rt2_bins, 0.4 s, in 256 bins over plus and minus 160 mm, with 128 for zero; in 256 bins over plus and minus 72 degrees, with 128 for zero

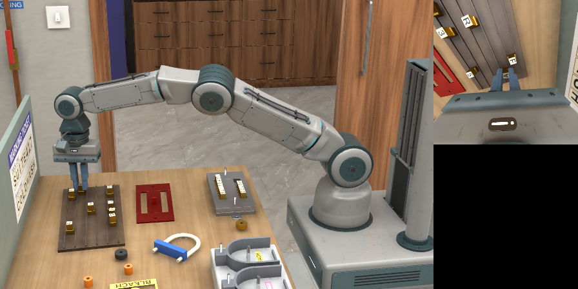R 725 -119 38, -1 0 -100, 98 -20 0, 12. Base. Camera 578 1313 737, -13 -91 -39, -99 14 0

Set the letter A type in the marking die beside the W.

0 101 130 167 128 128 103 255 128 128 128
